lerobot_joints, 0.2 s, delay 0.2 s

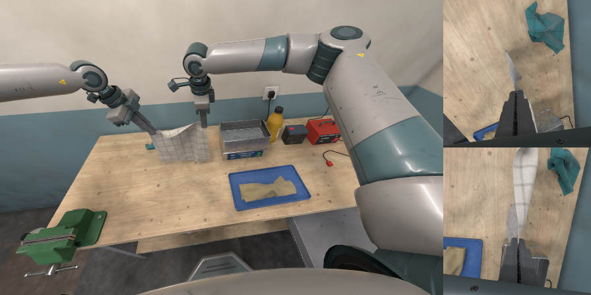R joints 103 16 -99 95 94 -82 -12, 632 -5 1178, 15 1 -99, 99 0 15, 2. L joints 111 48 -114 105 -74 59 -49, 632 212 1165, 14 -31 -94, 97 -15 20, 3. Torso joints 858. Base. Head -8 48. Camera 135 -9 1581, 66 -9 -75, -14 -99 0
{"right_j1.pos": 103.3, "right_j2.pos": 16.2, "right_j3.pos": -98.8, "right_j4.pos": 94.8, "right_j5.pos": 93.8, "right_j6.pos": -81.7, "right_j7.pos": -11.9, "right_grip.pos": 1, "left_j1.pos": 110.8, "left_j2.pos": 47.7, "left_j3.pos": -114.0, "left_j4.pos": 104.8, "left_j5.pos": -73.8, "left_j6.pos": 59.1, "left_j7.pos": -49.5, "left_grip.pos": 2, "t1.pos": 857.6, "forward.pos": 0.0, "left.pos": 0.0, "turn_left.pos": 0.0, "pan.pos": -8.0, "tilt.pos": 48.1}

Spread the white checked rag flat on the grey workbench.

{"right_j1.pos": 101.6, "right_j2.pos": 17.0, "right_j3.pos": -101.3, "right_j4.pos": 101.1, "right_j5.pos": 86.9, "right_j6.pos": -78.4, "right_j7.pos": -5.8, "right_grip.pos": 0, "left_j1.pos": 108.7, "left_j2.pos": 48.4, "left_j3.pos": -115.9, "left_j4.pos": 107.1, "left_j5.pos": -77.1, "left_j6.pos": 55.7, "left_j7.pos": -51.9, "left_grip.pos": 0, "t1.pos": 858.0, "forward.pos": 0.0, "left.pos": -0.2, "turn_left.pos": 0.0, "pan.pos": -8.0, "tilt.pos": 48.1}
